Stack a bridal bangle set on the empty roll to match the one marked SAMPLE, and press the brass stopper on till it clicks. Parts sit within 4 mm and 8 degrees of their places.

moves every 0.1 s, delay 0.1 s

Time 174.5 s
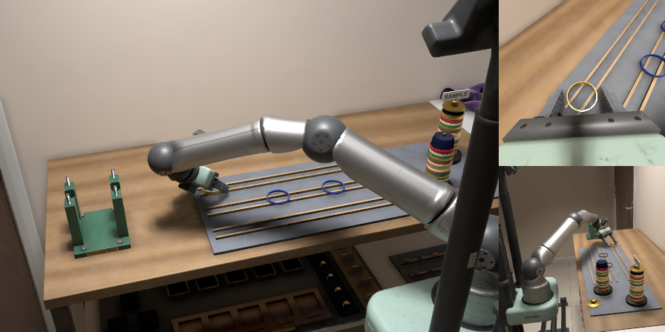C532 R473706553540570558582500443072e536644502

hold
R500500500500500500482
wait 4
R500500500500500500495
hold
hold
R502488500
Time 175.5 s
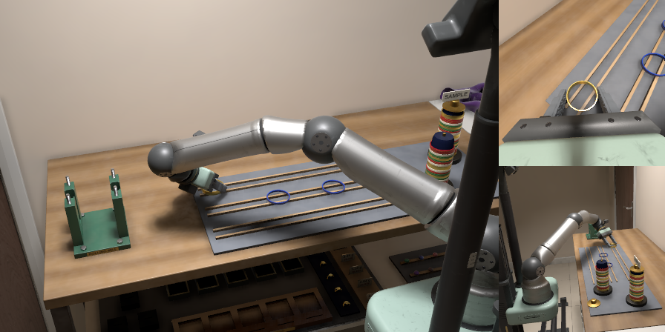C532 R473707553540570558582500443059e536645503

R506475500e509486503
R521469500500503501500
R537472500499505500500
R547476499499506500500
R550482499500507500500
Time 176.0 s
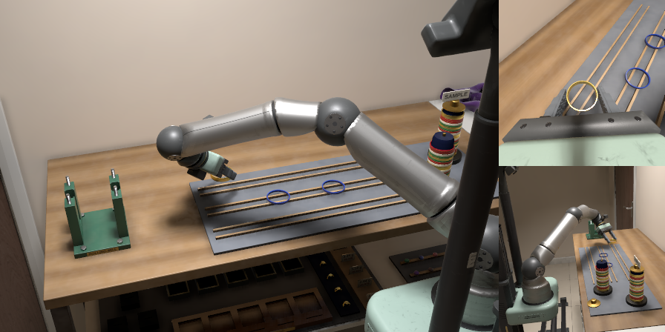C532 R482695553542571557580500441059e544633504

R552485499500507500500
R553485499499507499500
R553484499499508499500
R552485500500508500500
R552485500500507500500
